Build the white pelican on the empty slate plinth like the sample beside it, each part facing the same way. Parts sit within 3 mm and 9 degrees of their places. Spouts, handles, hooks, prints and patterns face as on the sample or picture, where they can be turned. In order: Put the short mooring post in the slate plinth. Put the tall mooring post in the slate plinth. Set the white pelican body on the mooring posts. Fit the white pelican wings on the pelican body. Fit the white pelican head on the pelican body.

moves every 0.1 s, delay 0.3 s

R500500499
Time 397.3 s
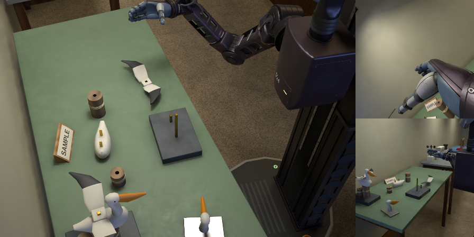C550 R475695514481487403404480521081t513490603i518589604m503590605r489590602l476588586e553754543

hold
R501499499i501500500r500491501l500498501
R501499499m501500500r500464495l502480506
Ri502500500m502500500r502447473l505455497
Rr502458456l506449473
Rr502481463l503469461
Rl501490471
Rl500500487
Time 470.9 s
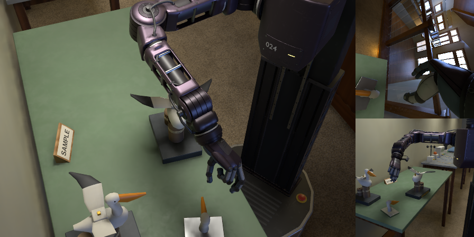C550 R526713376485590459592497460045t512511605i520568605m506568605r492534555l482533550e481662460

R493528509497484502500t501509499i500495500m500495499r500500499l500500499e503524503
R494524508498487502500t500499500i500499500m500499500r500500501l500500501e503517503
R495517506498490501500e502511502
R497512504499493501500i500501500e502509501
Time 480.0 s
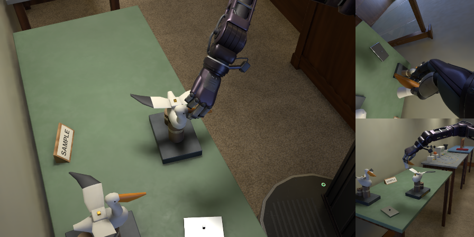C550 R510697420450587506489500401008t505529603i520546604m503551606r492536547l482535543e557645500

B488526459
Ri497488495m500485492 B491520469
B494513479
B497507489
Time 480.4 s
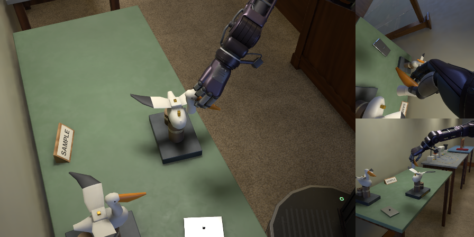C550 R515697428452587513474500403009t510528604i520548605m504549605r492536547l482535543e575645500

hold
hold
hold
hold
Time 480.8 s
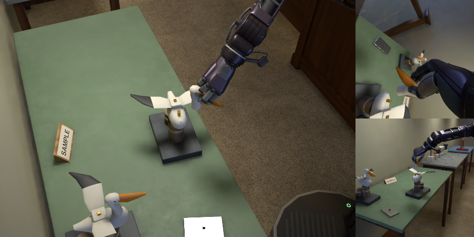C550 R517697431453587517468500405009t511528604i520549605m505549605r492536547l482535543e583645499

Rt507526488
hold
hold
hold
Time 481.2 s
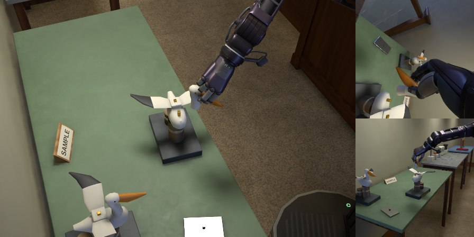C550 R517697432453587516468500405009t511528604i520549605m505549605r492536547l482535543e583645499

R500500499500503500500
R498500500500506500500
R497501500500509500500
R495501501500512500500
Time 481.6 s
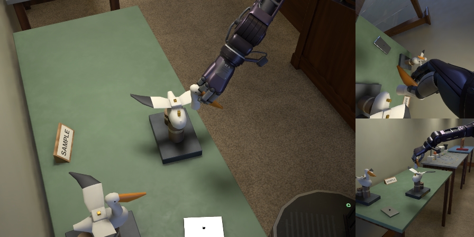C550 R517697432453587517467500405009t513528604i520549605m505548605r492536547l482535543e583645499

R494502501501515500500
R493502501501516500500
R493502501501517500500
R492502502500518501500
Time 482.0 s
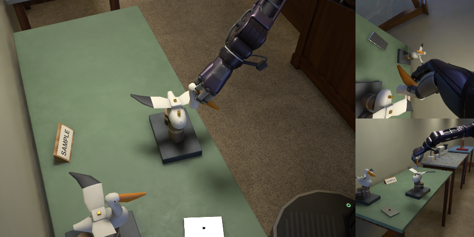C550 R515698433456587523454500411009t513528604i520549605m505548605r492536547l482535543e582645497

R492502502500518501500
R492502502500518500500
R491502501501518500500e494498480
R491503502501518500500
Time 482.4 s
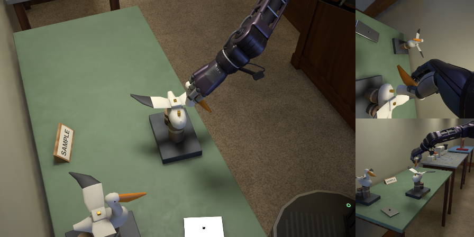C550 R512699435463587534433501425009t513528604i520549605m505548605r492536547l482535543e580646492

R490502502500518500500
R490503502500518500500
R491502502501517500500
R492504502501516500500
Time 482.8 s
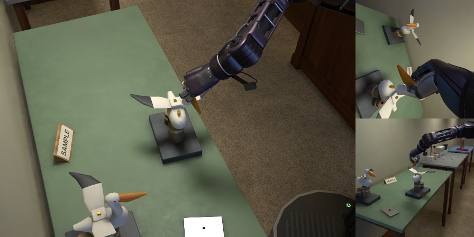C550 R508701436474587542416501445009t513528604i520549605m505548605r492536547l482535543e577646485

R494508501500512500500
R496512500500508500500
R499514500
R500514500t503526488i498487494
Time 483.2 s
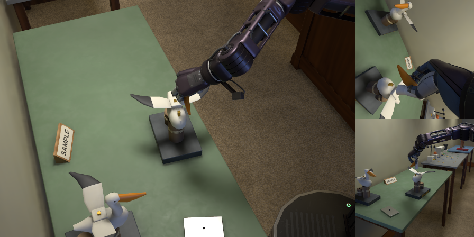C550 R504703437485587547406502467009t513528604i520549605m505548605r492536547l482535543e575648477

R501508499500500501500
R501503499
hold
hold
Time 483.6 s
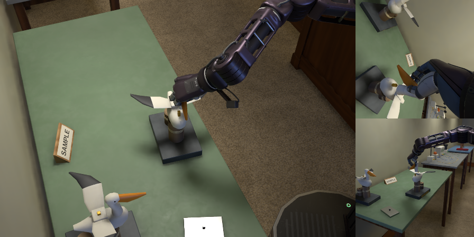C550 R503708438488587548404502472009t513528604i520549605m505548605r492536547l482535543e574652474

hold
hold
hold
R501498500
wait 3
R500501499499499500500
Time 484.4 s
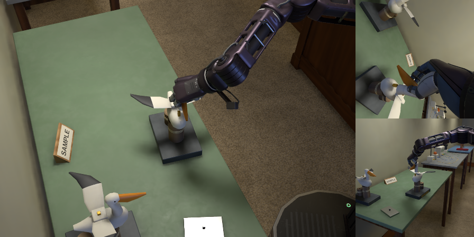C550 R503708438487587548404501472009t513528604i520549605m505548605r492536547l482535543e574653474

R499502499498497500500
R499502500497496500500
R499502500497496500500
R499502500497496500500
R499502499497496500500
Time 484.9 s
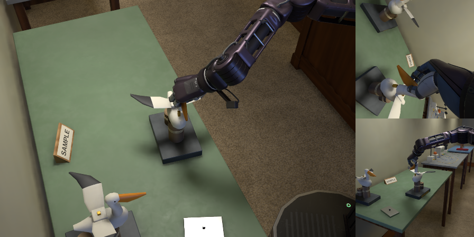C550 R503709438486587547405501470009t513528604i520549605m505548605r492536547l482535543e574653475

R500502499497496500500
R500502499498497500500
R500503500499498500500e500499501
R500504500
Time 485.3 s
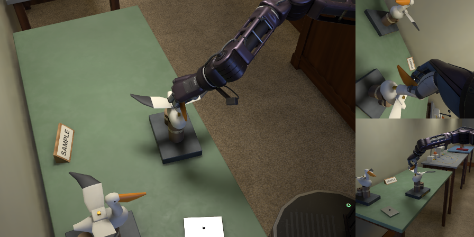C550 R502710438484589542407500464009t513528604i520549605m505548605r492536547l482535543e574654478

R501504499
R501505499
R501505499
R501504499
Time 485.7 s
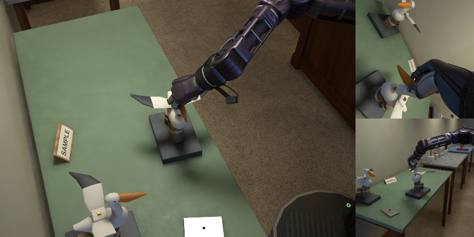C550 R501711438483590539408499461009t513528604i520549605m505548605r492536547l482535543e575654479

R501502499
hold
hold
hold
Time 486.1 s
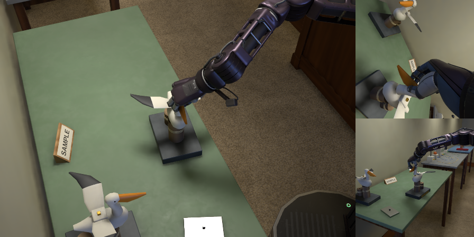C550 R501713438483590539408499461009t513528604i520549605m505548605r492536547l482535543e574656478

R501502499
R502505498501501501500
R502507498501501502500
R502506498501501502500
hold
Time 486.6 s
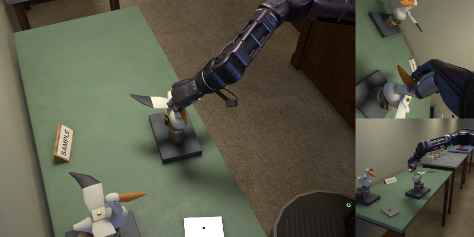C550 R501715438483590539408499462009t513528604i520549605m505548605r492536547l482535543e574656478

R501501499501500501500
R501500499
hold
Rt503521492i498490496m500490494
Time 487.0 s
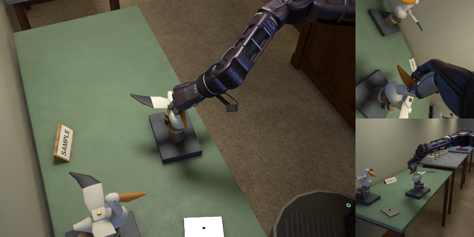C550 R502717438481589541407498463009t513528604i520549605m505548605r492536547l482535543e574658478

Rt501507498i499497499m500496498
Rt500499500i500501500m499501500
Rt500497500i500503500m500503500
Rt500496500i500505500m500505500
Rt500492500i500511500m500512500r500499504l500499503
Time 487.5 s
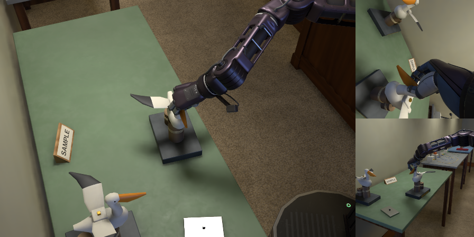C550 R502717438481589541407497463010t513527604i520549605m506549605r492536547l482535543e574658478

Rt500494500i500507500m500509500r500499503
Rr500498506l500498505
Rm500501500r500500503l500500503
Rr500500503l500500503
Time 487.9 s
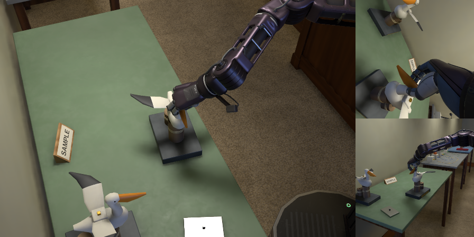C550 R502717438481589541407497462021t513522604i520555605m505555605r492536548l482535543e574658478

Rr500500502
hold
Rr500500501l501500501
Rr500500501
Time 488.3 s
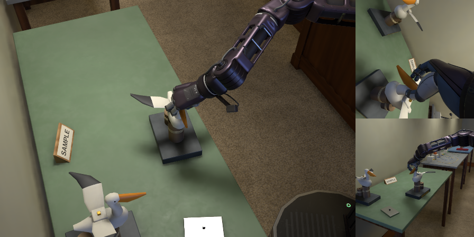C550 R502717438481589541407497462029t513518604i520559605m505560605r492535554l481533549e574658478

R501498499i500502500m500501500
R502491497r500499501l500499501
R503481494t500497500i500503500m500503500
R505471491
R507464489t500493500i500506500m500506500
R512462490e504474500
R518464494t500495500i500506500m500505500
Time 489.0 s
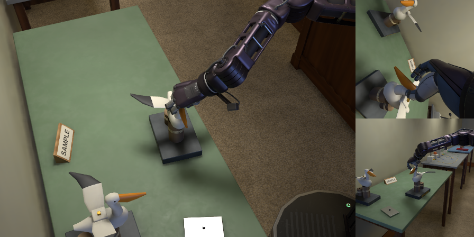C550 R502714437481589541407497462031t513518604i520561605m505561605r492534555l482533550e574656478

R529465500t500488500i500512500m500512500
R538468506t500495500i500505500m500505500e514469523
R540471508t500486500i500513500m500514500e516466520
R536476507t500495500i500504500m500504500e517465514
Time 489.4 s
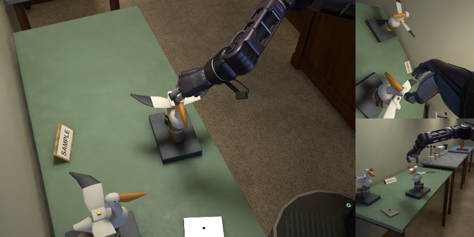C550 R505700434480589541407497462043t512512604i520567605m505567605r492534556l482532550e576646478

R527483504t500487499i500511500m500514500e514473509
R518489503e511480504
R509494501e507489502
Ri500503499
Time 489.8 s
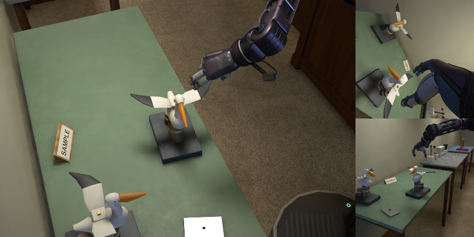C550 R521687437480589541407497462070t512498605i520580605m506580606r492534556l482532550e582633486

hold
hold
hold
hold
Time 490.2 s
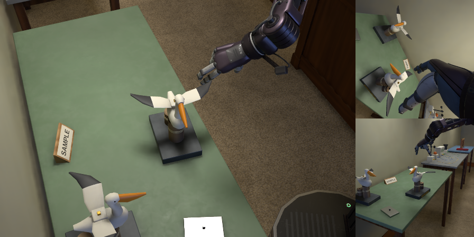C550 R526684438481589541407497462081t512490603i520588605m506590606r492534556l482532550e585627488

R501500498
hold
hold
hold
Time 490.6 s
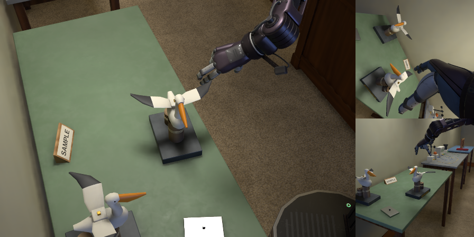C550 R526684438481589541407497462081t512490603i520588605m506590606r492534556l482532550e585627488

hold
hold
hold
hold
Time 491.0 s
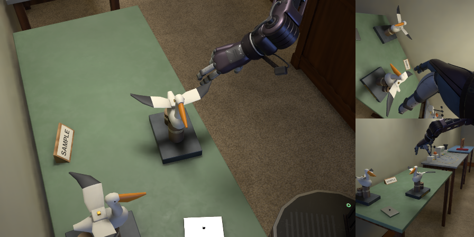C550 R526684437481589541407497462081t512490603i520588605m506590606r492534556l482532550e585627487

done
